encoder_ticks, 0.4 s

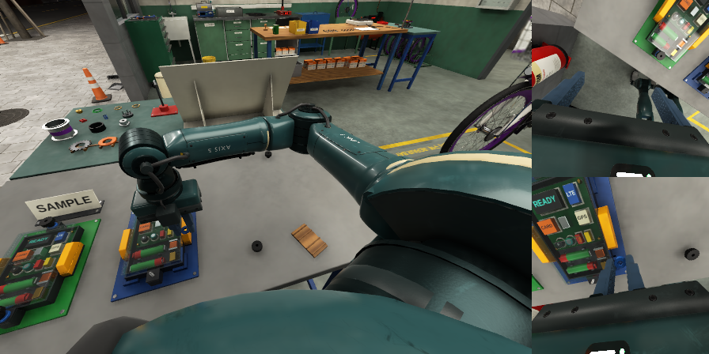R joints 78 24 -81 107 -99 97 102, 396 -45 91, 0 0 -100, -34 -94 0, 19. L joints -24 119 26 97 116 -85 19, 421 416 237, 0 0 -100, 0 -100 0, 110. Torso joints 398. Base. Head -37 44. Camera 95 -49 480, 58 -43 -69, -60 -80 0
2931,2320,1129,3269,916,3156,3208,19,1772,3404,2340,3155,3368,1077,2262,110,398,0,0,2048,1631,2549

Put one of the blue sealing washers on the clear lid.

2926,2144,1103,3187,893,3155,3304,0,1772,3405,2341,3155,3369,1077,2262,110,398,0,0,2048,1631,2548
